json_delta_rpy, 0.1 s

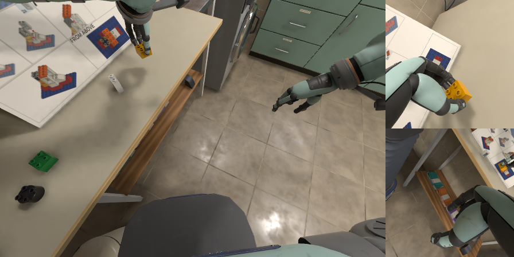R 400 -301 892, -1 0 -100, 18 98 0, 32, tips 12 9 104, 13 69 105, 5 37 62. L 588 80 966, -1 3 -100, -85 -53 -1, 27, tips 13 -18 104, 18 -58 105, 3 -58 105. Base. Camera 203 -10 1229, 43 -7 -90, -10 -99 3

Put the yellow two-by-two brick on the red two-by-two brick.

{"left": {"position": {"x": -8.4, "y": 12.2, "z": 17.9}, "rotation": {"roll": 1.0, "pitch": 0.1, "yaw": -0.9}, "grip": 0.15}}
